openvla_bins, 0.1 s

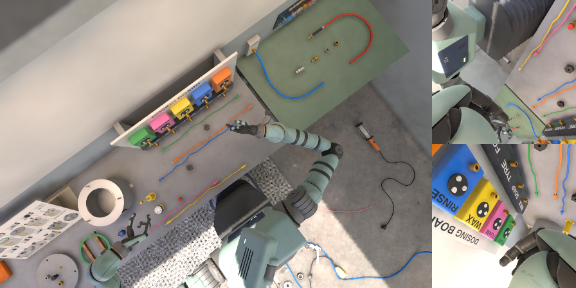R 70 -86 986, -74 -25 -62, -67 22 71, 24, tips 13 15 104, 13 66 105, 5 37 63. L -284 276 881, 1 -88 47, -90 -22 -38, 25, tips 13 -13 104, 13 -65 105, 5 -37 62. Base. Camera 1323, -1 -6 -100

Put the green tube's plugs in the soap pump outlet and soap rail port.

129 124 137 105 125 136 78 128 129 128 128 126 128 128 128 128 128 123 136 129 144 116 55 127 140 130 126 117 130 128 128 130 128 128 128
